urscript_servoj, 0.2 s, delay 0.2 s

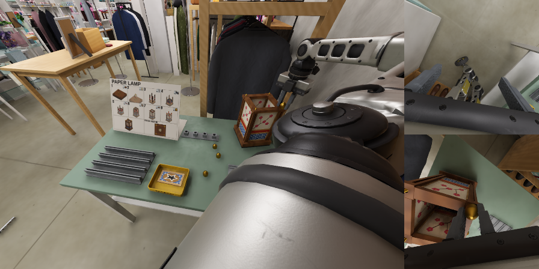R joints 63 120 -80 84 104 -78 66, 147 -675 253, 0 -1 -100, -98 21 0, 23. L joints 110 105 -86 132 102 -111 81, 240 400 331, 0 0 -100, 79 -62 0, 110. Torso joints 459. Base. Head -50 45. Camera 92 -62 574, 46 -54 -71, -77 -64 0
servoj([1.1071, 2.1010, -1.3990, 1.4660, 1.8228, -1.3639, 1.1469]) # right
rq_move(202) # right
servoj([1.9187, 1.8268, -1.4993, 2.3047, 1.7889, -1.9305, 1.4187]) # left
rq_move(0) # left
set_torso([0.459])
set_base([0.000, 0.000, 0.0000])
set_head([-0.8718, 0.7839])

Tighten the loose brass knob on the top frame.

servoj([1.0412, 2.1045, -1.3798, 1.4628, 1.8617, -1.3352, 2.0482]) # right
rq_move(255) # right
set_head([-0.8689, 0.7842])
